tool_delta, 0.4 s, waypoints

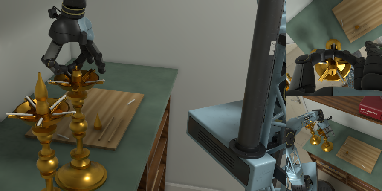R -204 419 1041, -17 97 18, 75 0 66, 0, tips 0 -14 158, 30 100 174, 0 8 160, -30 100 174. Base. Camera 756, 1 43 90, 100 -3 0

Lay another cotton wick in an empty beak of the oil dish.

R500500500500500500504t500496500i500508495m500505500r500508495 B500500500
